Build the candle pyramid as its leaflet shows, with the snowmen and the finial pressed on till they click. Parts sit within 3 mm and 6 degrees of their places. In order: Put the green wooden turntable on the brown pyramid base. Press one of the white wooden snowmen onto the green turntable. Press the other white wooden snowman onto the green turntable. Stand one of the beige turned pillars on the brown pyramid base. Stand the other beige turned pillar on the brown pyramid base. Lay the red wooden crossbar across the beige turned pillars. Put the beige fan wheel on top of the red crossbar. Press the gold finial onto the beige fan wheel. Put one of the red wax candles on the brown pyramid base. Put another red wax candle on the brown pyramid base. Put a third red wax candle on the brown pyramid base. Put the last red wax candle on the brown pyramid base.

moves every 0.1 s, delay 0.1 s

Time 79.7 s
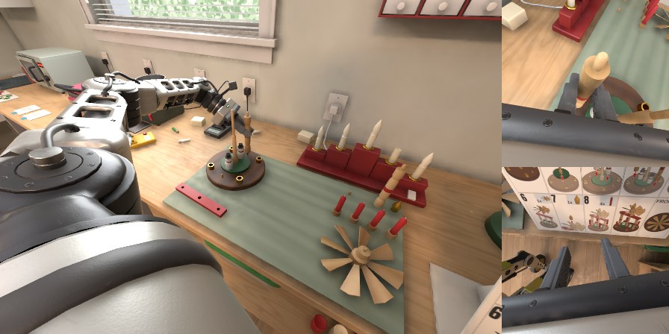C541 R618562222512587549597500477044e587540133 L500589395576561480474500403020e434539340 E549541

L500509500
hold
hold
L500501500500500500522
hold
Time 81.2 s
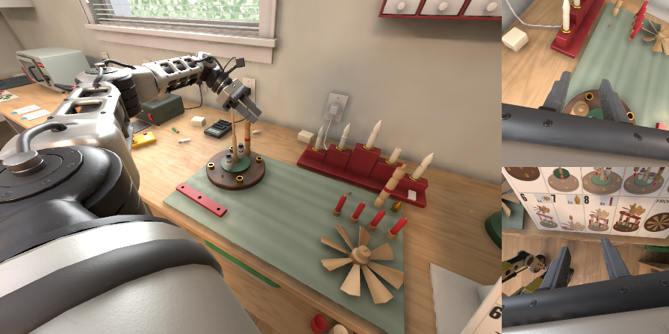C541 R618562222512587548597500477044e587540133 L508571393573564476469501405042e435534341 E549541

L549506488502510504500
L549508488502509504500
L549507488502509504500
L550507487502510503500
L549507487502510503500
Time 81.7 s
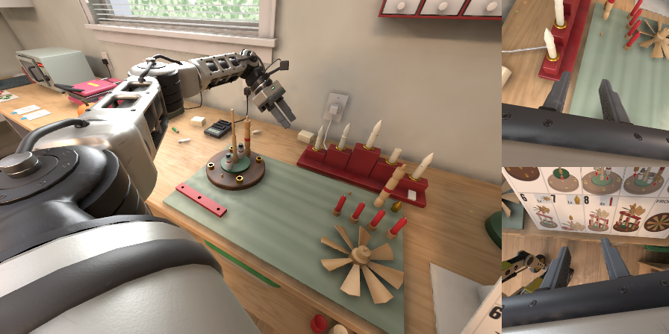C541 R618562222512587548597500477044e587540133 L534574387563570466452501412042e455533346 E549541

L549507486502509504500
L547507482502508503500
L545508476502506502500
L541507471501503501500
L538507466501502501500e511497498
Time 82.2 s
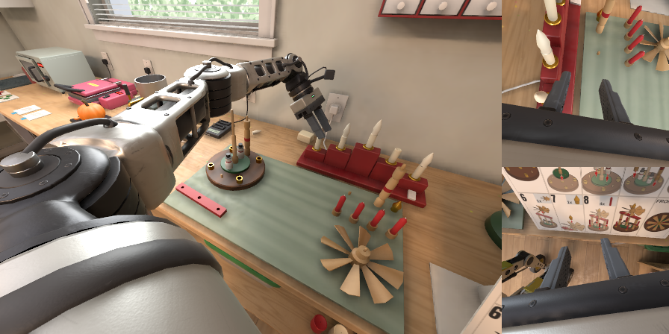C541 R618562222512587548597500477044e587540133 L559578377554574460440500420042e480534346 E549541

L535508463
L534507461500500500500
L534508461
L534507461
L531507465
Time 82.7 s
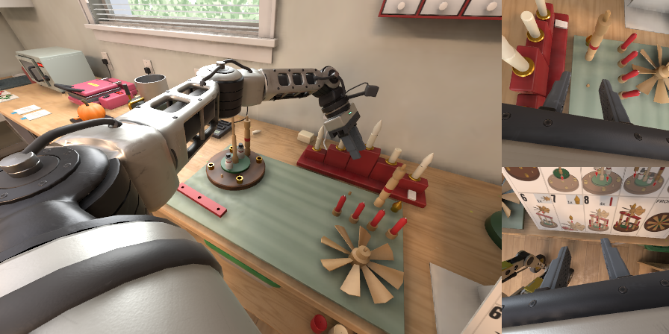C541 R618562222512587548597500477044e587540133 L578582357553574459439500421042e485534345 E549541

L525505471
L516504481
L507502492
hold
hold
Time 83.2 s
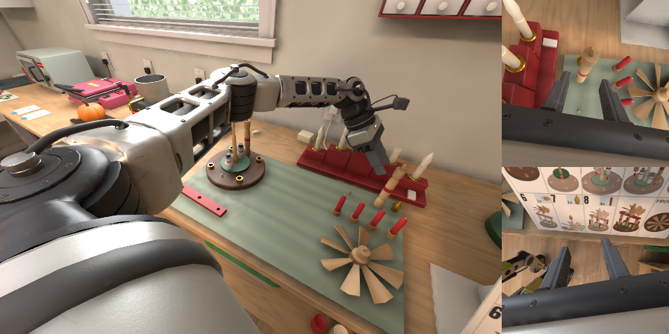C541 R618562222512587549597500477044e587540133 L588584346553574459439500421042e491535343 E549541

hold
hold
L506508495
L513517490
L517524487
L518524487
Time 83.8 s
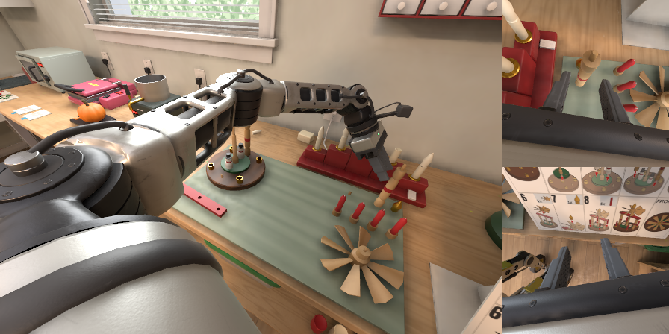C541 R618562222512587549597500477044e587540133 L591589343553574459439500421042e494537342 E549541

L515521488
L511515491
L505508496
L501503499
hold
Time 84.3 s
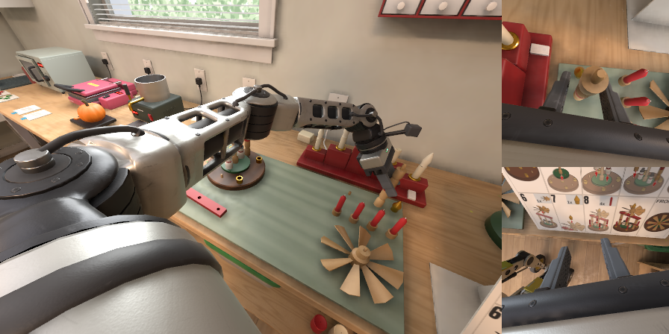C541 R618562222512587549597500477044e587540133 L597597339553574459439500421042e501542338 E549541

L500500500500500500460
L500500500500500500460
L500500500500500500476
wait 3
L500487500e499489502
L500473500
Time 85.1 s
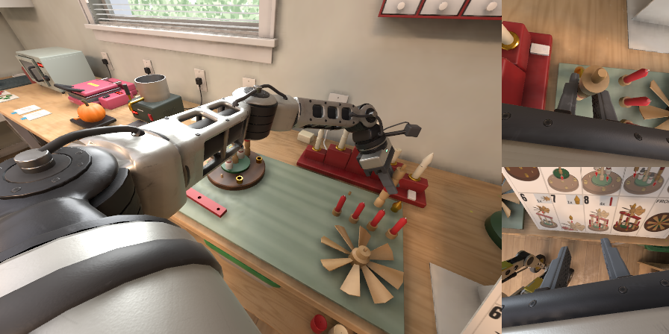C541 R618562222512587549597500477044e587540133 L597597339553574459439500421019e501542338 E549541

L500460500
L497456501
L490454502
L480456504500501500500
L468462506500502500500
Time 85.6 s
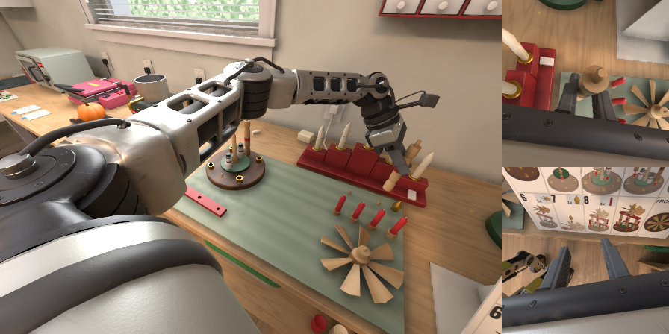C541 R618562222512587549597500477044e587540133 L595578339553574460439500421019e497531340 E549541

L460470508
L454482509499502500500
L450492510499502500500
L448498510499502500500e452498506
L448500510500502500500
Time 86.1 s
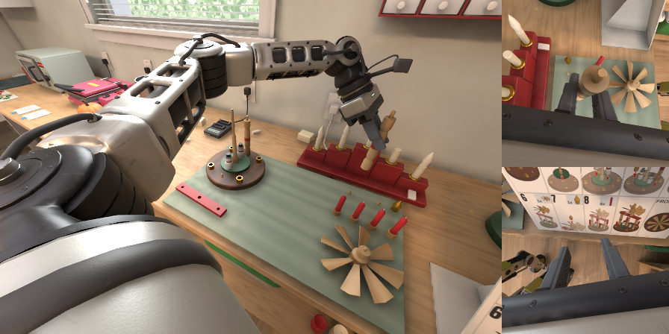C541 R618562222512587549597500477044e587540133 L574564344552574458437501422019e476525346 E549541

L448500510500502501500
L448501511500502501500
L448501511500502500500
L448500511500502500500
L448500511499502500500
